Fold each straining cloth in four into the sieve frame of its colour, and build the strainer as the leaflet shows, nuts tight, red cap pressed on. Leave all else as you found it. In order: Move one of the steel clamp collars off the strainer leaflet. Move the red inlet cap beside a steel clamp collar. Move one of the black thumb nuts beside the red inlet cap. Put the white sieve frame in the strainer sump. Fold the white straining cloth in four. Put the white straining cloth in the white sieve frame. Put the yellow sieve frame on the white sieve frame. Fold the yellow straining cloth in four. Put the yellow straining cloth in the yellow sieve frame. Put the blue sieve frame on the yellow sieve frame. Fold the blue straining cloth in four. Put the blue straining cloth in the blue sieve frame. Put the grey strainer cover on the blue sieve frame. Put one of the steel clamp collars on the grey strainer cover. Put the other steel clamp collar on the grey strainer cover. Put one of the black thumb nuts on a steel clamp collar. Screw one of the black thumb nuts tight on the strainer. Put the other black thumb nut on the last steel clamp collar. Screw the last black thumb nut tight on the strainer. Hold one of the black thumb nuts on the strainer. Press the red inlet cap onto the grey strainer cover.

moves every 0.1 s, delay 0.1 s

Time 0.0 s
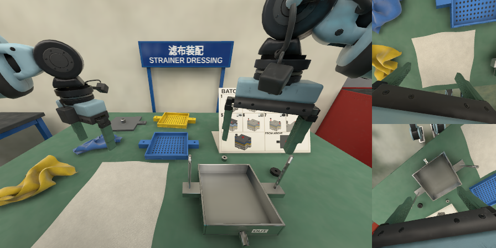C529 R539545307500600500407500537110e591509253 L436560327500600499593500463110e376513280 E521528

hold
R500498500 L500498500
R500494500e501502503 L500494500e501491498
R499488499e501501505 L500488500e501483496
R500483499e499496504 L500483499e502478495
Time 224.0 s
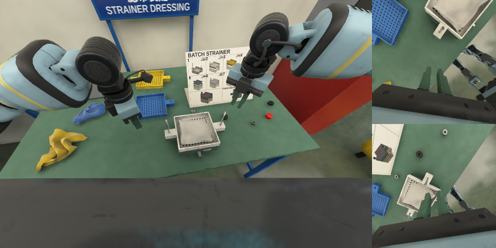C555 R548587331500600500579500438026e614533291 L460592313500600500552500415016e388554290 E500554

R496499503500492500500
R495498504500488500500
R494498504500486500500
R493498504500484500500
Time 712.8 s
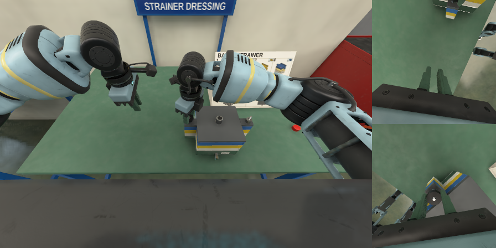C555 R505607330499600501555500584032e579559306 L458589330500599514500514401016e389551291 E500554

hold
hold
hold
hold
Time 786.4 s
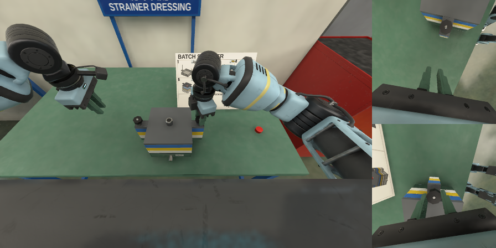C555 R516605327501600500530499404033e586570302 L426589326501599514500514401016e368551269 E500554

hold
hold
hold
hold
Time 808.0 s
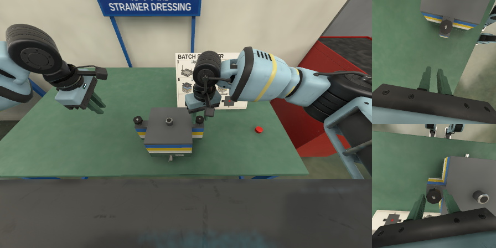C555 R516606327499600499405499469038e589554304 L426589326501599514500514401016e368551269 E500554

R500500500500500500462
hold
hold
hold
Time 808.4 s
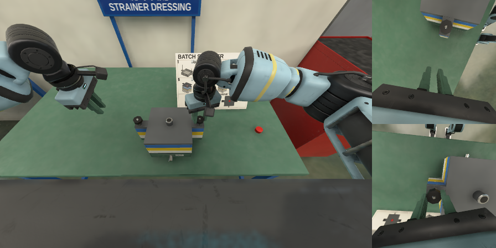C555 R516606327499600499405499469032e589554304 L426589326501599514500514401016e368551269 E500554

hold
R500500500500520500500
R500500500500540500500
R500500500500547500500
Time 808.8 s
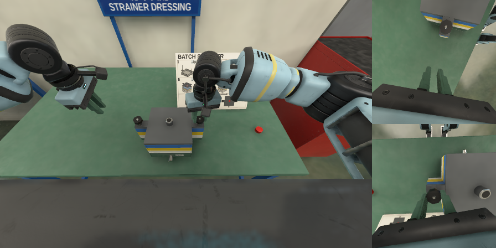C555 R516606327499600499400499497032e589554304 L426589326501599514500514401016e368551269 E500554

R500500500500547500500
R500500500500547500500
R500500500500548500500
R500500500500548500500
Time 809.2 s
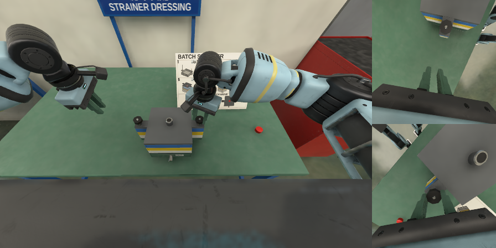C555 R516606327499600500423499563032e590555304 L426589326501599514500514401016e368551269 E500554

R500500500500547500500
R500500500500547500500
R500500500500547500500
R500500500500547500500
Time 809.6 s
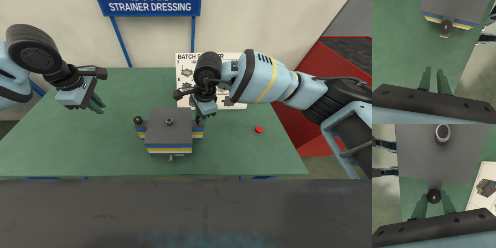C555 R516606327499600500474499597032e590557304 L426589326501599514500514401016e368551269 E500554

R500500500500548501500
R500500500500548501500e500500500
R500500500500547501500
R500500501500547501500
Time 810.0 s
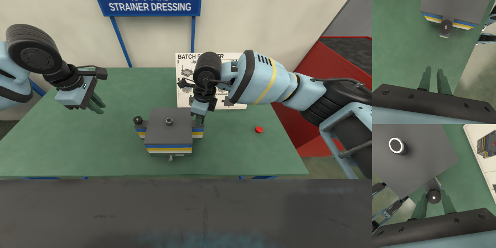C555 R516606327500600501544499590032e589558304 L426589326501599514500514401016e368551269 E500554

R500500501500547500500
R500500501500548500500
R500500500500548501500
R500500500500547501500
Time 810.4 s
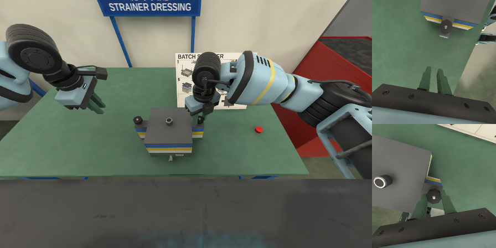C555 R516606327501600501595499531032e589559304 L426589326501599514500514401016e369551269 E500554

R500500500500547500500
R500500500500547500500
R500500500500544501500
R500500500500528501500
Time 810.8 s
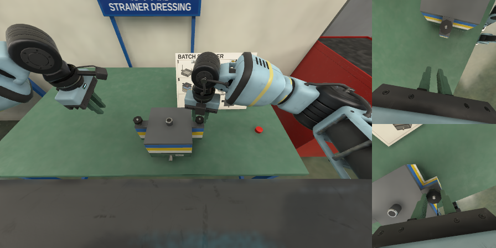C555 R516606327501600501596499470032e588561303 L426589326501599514500514401016e368551269 E500554

hold
hold
hold
hold
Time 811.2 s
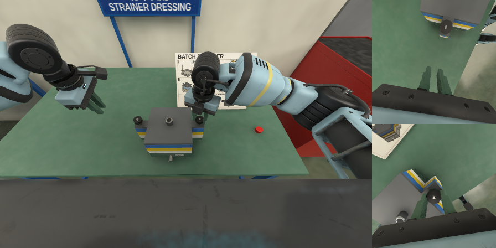C555 R516606327501600500589499455032e588562303 L426589326501599514500514401016e368551269 E500554

hold
hold
R500500500500500500511
hold
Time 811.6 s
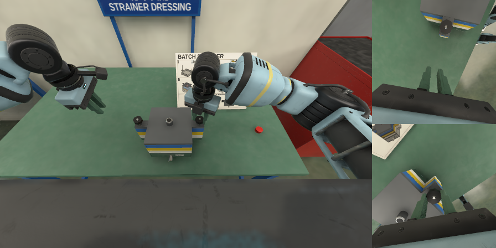C555 R516606327502600500589499455036e587562303 L426589326501599514500514401016e368551269 E500554

hold
hold
hold
hold
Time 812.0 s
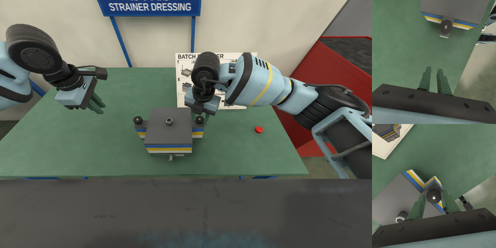C555 R516606327501600500589499455043e587562303 L426589326501599514500514401016e368551269 E500554

R500500500500489500500
R500500500500468500500
R500500501500453500500
R500500501500448500500
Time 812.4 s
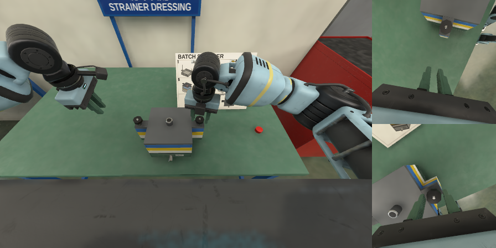C555 R516606327501600501599499485043e588561303 L426589326501599514500514401016e368551269 E500554

R500500500500448500500
R500500500500448500500
R499500500500448500500
R499499500500448500500
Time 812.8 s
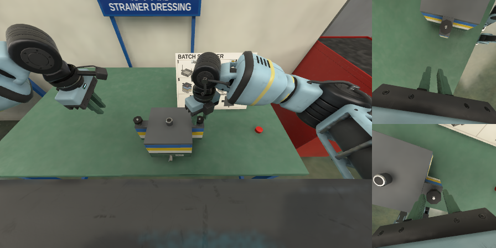C555 R516606328500600501581499559043e589559304 L426589326501599514500514401016e368551269 E500554

R500500500500448500500
R500500500500448500500
R500500500500448500500
R500500500500448500500
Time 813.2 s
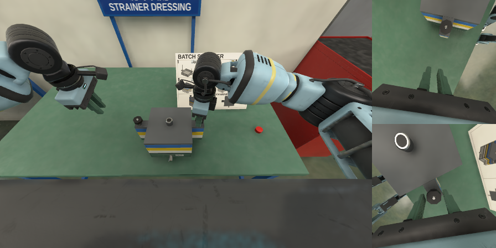C555 R516606328499600501505499600043e589557304 L426589326501599514500514401016e368551269 E500554

R500500499500448500500
R500500499500448500500
R500500500500448500500
R500500500500448500500
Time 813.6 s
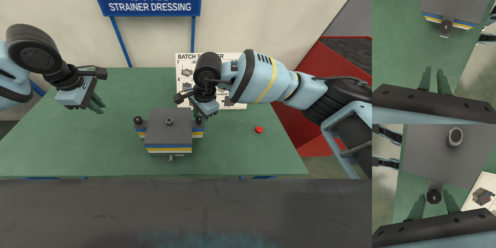C555 R516606327499600500433499574043e589556304 L426589326501599514500514401016e368551269 E500554

R500500500500448500500
R501500500500448500500
R501500500500448499500
R500500500500448499500e498493501
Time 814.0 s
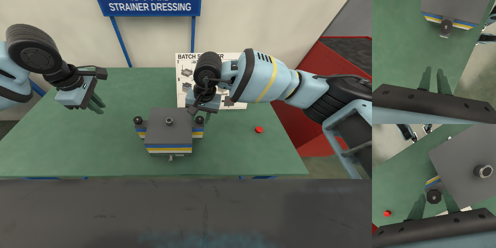C555 R516606327499600499401499515043e590555304 L426589326501599514500514401016e368551269 E500554

R500500500500460500500
R500500500500480500500
R500500500
hold
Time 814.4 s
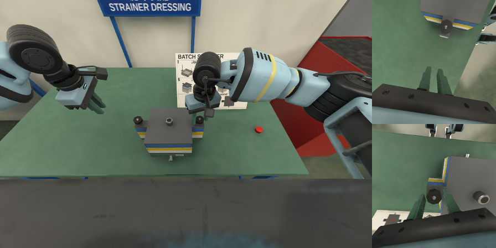C555 R516606327500600499405499468043e589554304 L426589326501599514500514401016e368551269 E500554

hold
hold
R500500500500500500460
R500500500500500500460
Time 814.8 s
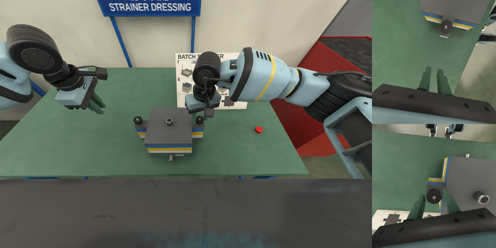C555 R516606327500600499405499468043e589554304 L426589326501599514500514401016e368551269 E500554

R500500500500500500460
R500500500500501500490
R500500500500501500490
R500500500500500500490
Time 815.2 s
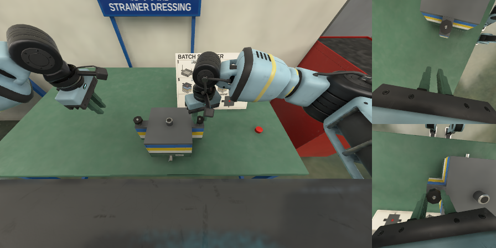C555 R516606327500600499405499469032e589554304 L426589326501599514500514401016e368551269 E500554

hold
hold
hold
hold
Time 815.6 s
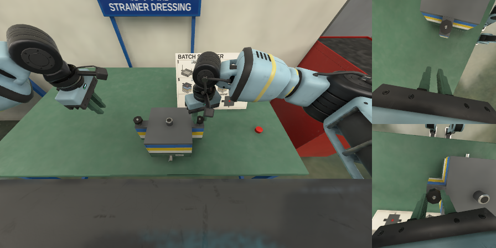C555 R516606327500600499405499469032e589554304 L426589326501599514500514401016e368551269 E500554

hold
R500500500500520500500
R500500500500539500500
R500500500500547500500
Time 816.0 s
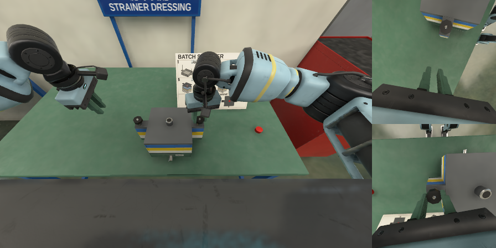C555 R516606327500600499401500489032e589554304 L426589326501599514500514401016e368551269 E500554

R500500500500547500500
R500500500500547500500
R500500500500548500500
R500500500500548501500
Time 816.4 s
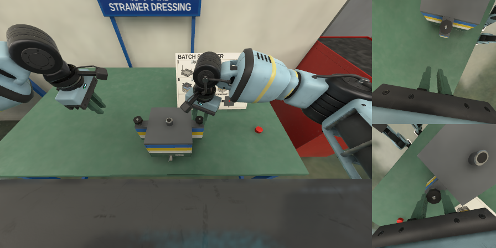C555 R516606327499600499417500556032e589555304 L426589326501599514500514401016e368551269 E500554

R500500500500547501500
R500500500500547501500
R500500500500547501500
R500500500500547500500
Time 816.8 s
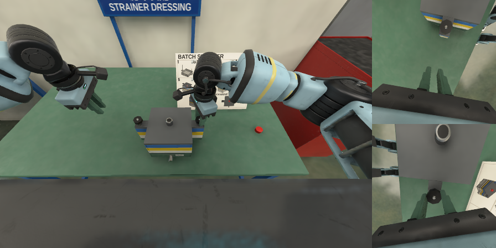C555 R516606327499600500483500598032e589557304 L426589326501599514500514401016e368551269 E500554

R500500500500548500500
R500500500500548500500e500500500
R500500500501547501500
R500500500501547500500
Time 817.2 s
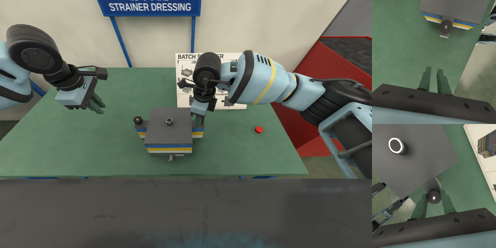C555 R516606328500600501544500590032e589558304 L426589326501599514500514401016e368551269 E500554

R500500500500548500500
R500500500500548500500
R500500500500547500500
R500500500500547500500
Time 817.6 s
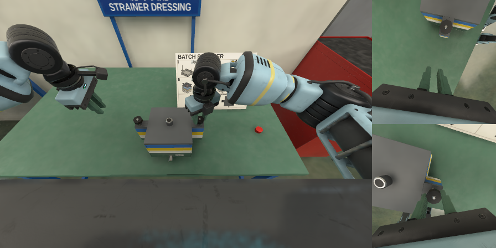C555 R516606328500600501595499531032e589560304 L426589326501599514500514401016e368551269 E500554

R500500500500547500500
R500500500500547500500
R500500500500544500500
R500500500500528500500
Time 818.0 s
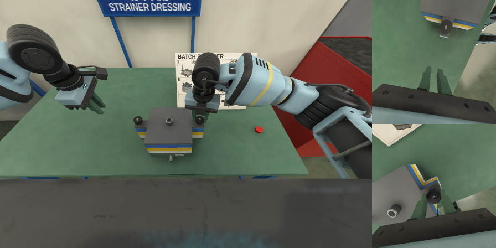C555 R516606328501600501593499463032e588562303 L426589326501599514500514401016e368551269 E500554

hold
hold
hold
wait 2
R500500500500500500511
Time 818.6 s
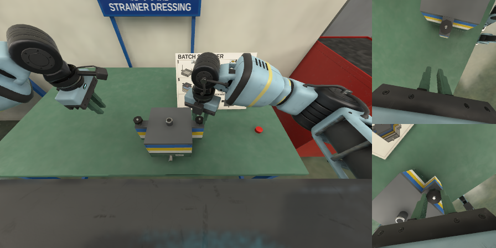C555 R516606328501600501589499455032e588562303 L426589326501599514500514401016e368551269 E500554

hold
hold
hold
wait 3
R500500500500485500500
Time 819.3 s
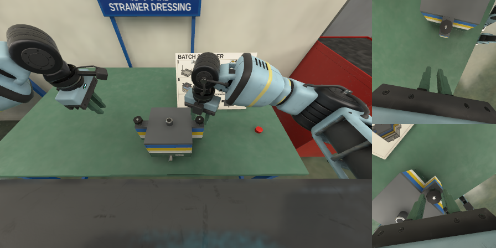C555 R516606328501600501589499455043e588562303 L426589326501599514500514401016e368551269 E500554

R500500500500463500500
R500500500500451500500
R500500500500449500500
R500500500500448500500
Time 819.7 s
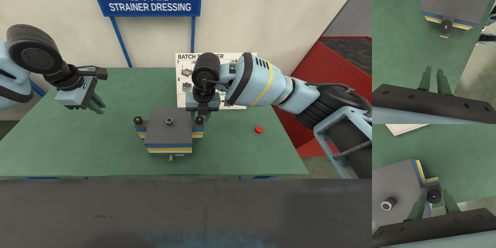C555 R516606328501600501600499508043e588561303 L426589326501599514500514401016e368551269 E500554

R500500500500448500500
R500500500500448500500
R500500500500448500500
R500500500500448500500
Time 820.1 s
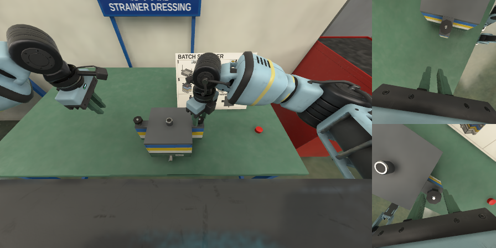C555 R516606328500600501565499576043e589559304 L426589326501599514500514401016e368551269 E500554

R499500500500448500500
R499499500500448500500
R500499500500448500500
R501500500500448500500
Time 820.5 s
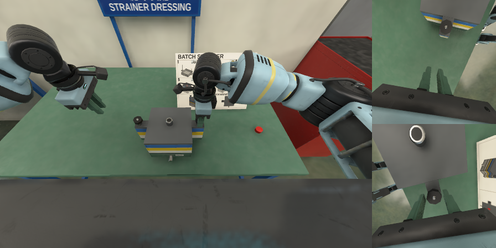C555 R516606328499600501482499598043e589557304 L426589326501599514500514401016e368551269 E500554

R500501500500448500500
R500500500500448500500
R500500500500448500500
R500500500500448500500e500493501
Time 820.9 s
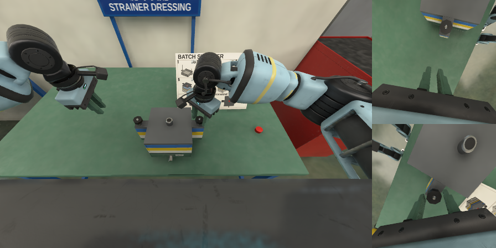C555 R516606327499600500424499565043e589556304 L426589326501599514500514401016e368551269 E500554

R500500500500448500500
R500499500500448500500
R500500500500448500500
R500500500500463500500
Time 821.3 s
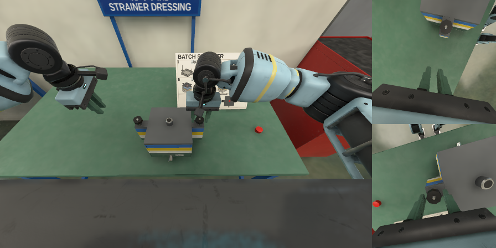C555 R516606327499600499400499492043e589554304 L426589326501599514500514401016e368551269 E500554

R500500500500485500500
hold
hold
hold
R500500500500500500460
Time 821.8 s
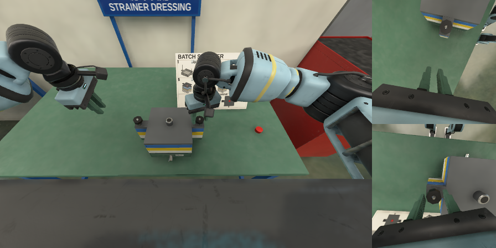C555 R516606327499600499405499469043e589554304 L426589326501599514500514401016e368551269 E500554

R500500500500500500460
R500500500500500500464
hold
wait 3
R500500500500520500500
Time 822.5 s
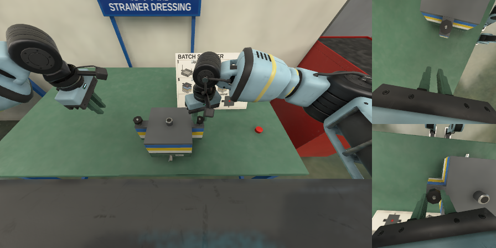C555 R516606327499600499405499469032e589554304 L426589326501599514500514401016e368551269 E500554

R500500500500539500500
R500500500500547500500
R500500500500547500500
R500500500500548500500
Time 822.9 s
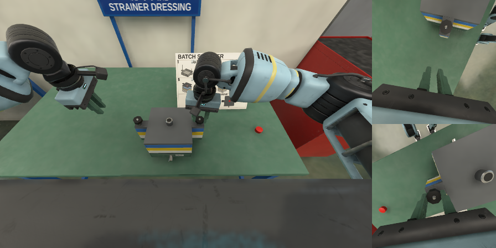C555 R516606327499600499403499524032e589555304 L426589326501599514500514401016e368551269 E500554

R500500500500548500500
R500500500500548500500
R500500500500546500500
R500500500500535500500
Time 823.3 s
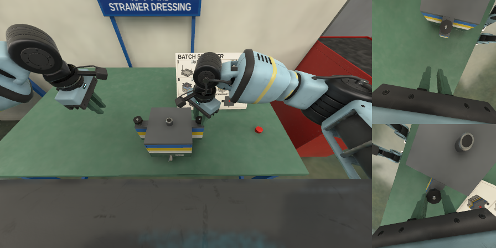C555 R516606327499600500448499585032e589556304 L426589326501599514500514401016e368551269 E500554

R500500500500524500500
R500500500500500500500
hold
hold
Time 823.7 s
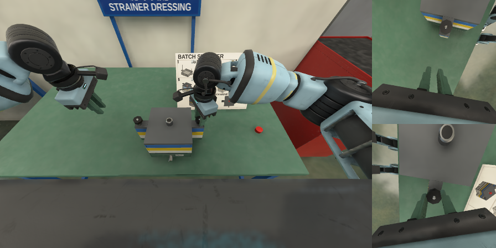C555 R516606327499600500458500591032e589557304 L426589326501599514500514401016e368551269 E500554

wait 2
R500500500500499500500
R500500500500504500500
R500500500500510500500
R500500500500514500500
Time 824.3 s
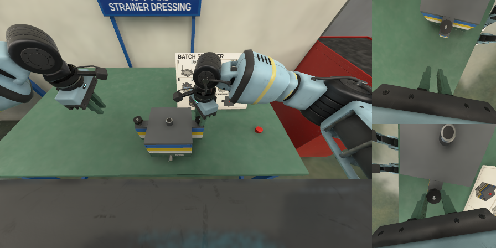C555 R516606327499600500463500593032e589557304 L426589326501599514500514401016e368551269 E500554

R500500500500515500500
R500500500500515500500
R500500500500515500500
R500500500500512500500
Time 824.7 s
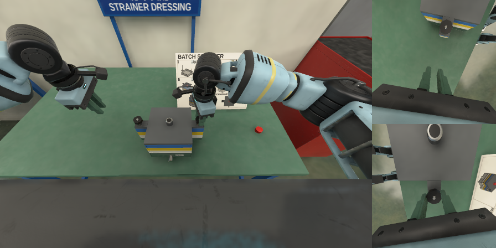C555 R516606327499600500479500598032e589557304 L426589326501599514500514401016e368551269 E500554

R500500500500508500500
R500500500500507500500
R500500500500507500500
R500500500500507500500
